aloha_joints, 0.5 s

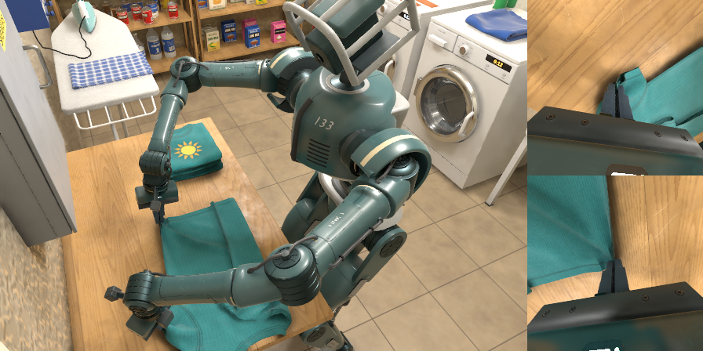R joints 89 35 -110 92 -98 65 -30, 508 -169 29, 12 0 -99, 99 -1 12, 2. L joints 85 24 -107 57 -71 68 -24, 584 158 34, -4 -21 -98, -79 -59 16, 3. Torso joints 382. Base. Camera 548 682 928, -30 -67 -68, -91 41 0
[1.488, 0.422, -1.862, 0.994, -1.241, 1.183, -0.427, 0.03, 1.549, 0.615, -1.928, 1.598, -1.709, 1.137, -0.522, 0.02, 0.382, 0.000, 0.000, 0.000]

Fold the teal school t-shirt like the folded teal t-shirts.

[1.518, 0.548, -1.817, 1.174, -1.223, 1.168, -0.527, 0.02, 1.573, 0.663, -1.945, 1.724, -1.830, 1.106, -0.403, 0.01, 0.382, 0.000, 0.000, 0.000]
